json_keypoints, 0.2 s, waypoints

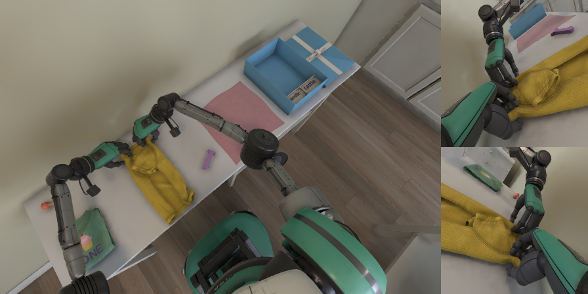R 653 -55 16, 4 16 -99, 24 96 17, 19, tips 16 32 123, 21 65 124, 4 68 125, -13 64 122, -28 66 109. L 652 57 17, 4 -18 -98, -25 95 -18, 22, tips 15 -30 123, 21 -66 125, 4 -68 124, -13 -65 122, -27 -67 109. Base. Camera 250 -86 759, 26 -22 -94, -64 -77 1
{"right": {"points": [648.7, -74.6, 134.5, 648.5, -73.7, 13.0, 657.9, -36.4, 19.5], "thumb": [15.5, 32.0, 122.9], "index": [21.2, 64.5, 124.5], "middle": [3.8, 67.6, 125.0], "ring": [-12.5, 64.4, 121.8], "little": [-27.6, 66.0, 109.2]}, "left": {"points": [647.6, 78.7, 135.0, 646.9, 77.3, 13.2, 657.1, 37.4, 20.8], "thumb": [15.2, -30.1, 123.1], "index": [21.0, -66.2, 124.7], "middle": [3.9, -67.7, 124.5], "ring": [-12.5, -64.5, 121.9], "little": [-27.3, -66.8, 109.1]}, "base": [0.0, 0.0, 0.000]}

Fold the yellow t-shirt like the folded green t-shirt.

{"right": {"points": [648.5, -75.4, 131.5, 650.5, -65.5, 11.1, 657.1, -39.7, 16.5], "thumb": [16.3, 40.5, 120.7], "index": [21.2, 59.6, 123.7], "middle": [3.8, 63.7, 123.9], "ring": [-12.5, 61.9, 121.8], "little": [-27.2, 64.3, 109.3]}, "left": {"points": [647.9, 79.5, 131.4, 649.5, 69.9, 10.8, 657.1, 40.1, 17.3], "thumb": [16.1, -37.5, 121.4], "index": [21.0, -61.1, 123.8], "middle": [3.9, -64.7, 124.1], "ring": [-12.5, -62.9, 121.9], "little": [-27.3, -64.9, 109.1]}, "base": [0.1, 0.0, 0.000]}
